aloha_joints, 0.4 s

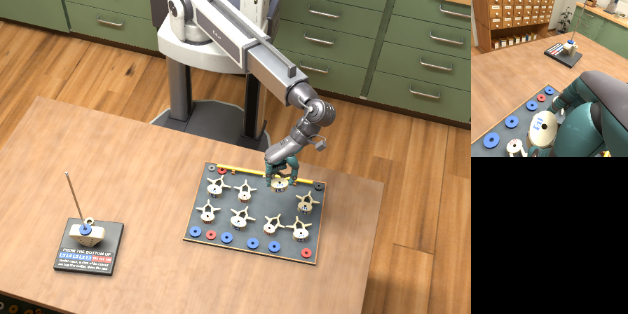R joints -50 96 176 -43 -94 119, 600 434 202, 36 15 -92, 41 -91 1, 25, tips 15 14 122, 15 76 123, 7 32 72, -8 29 65, -17 31 57. Torso joints 630. Base. Camera 1570 564 1615, -58 -15 -80, -29 96 3
[-0.866, 1.680, 0.176, -0.748, -1.636, 2.085, 0.26, 0.015, 0.014, 0.122, 0.015, 0.076, 0.123, 0.007, 0.032, 0.072, -0.008, 0.029, 0.065, -0.017, 0.031, 0.057, 0.630, 0.000, 0.000, 0.000]

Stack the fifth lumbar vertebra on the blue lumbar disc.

[-0.750, 1.777, 0.176, -0.744, -1.659, 1.965, 0.10, 0.017, 0.029, 0.120, 0.016, 0.061, 0.121, 0.007, 0.032, 0.071, -0.008, 0.029, 0.063, -0.017, 0.031, 0.057, 0.629, 0.000, 0.000, 0.000]
